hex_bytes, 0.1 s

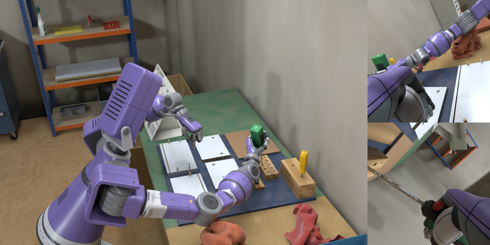R 300 961 1537, 83 -25 51, -54 -10 84, 0, tips 15 45 119, 21 57 120, 4 48 121, -12 54 120. L -21 996 1558, 7 98 -17, -75 16 64, 0, tips 21 -44 80, 17 -48 125, 6 -44 74, -10 -40 66. Base. Camera 1999, -3 49 87, 100 6 0

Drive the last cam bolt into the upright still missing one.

800800800800800800FFF800800800800800800800800800800800800800800800800800800FFF800800800800800800800800800800800800800800800
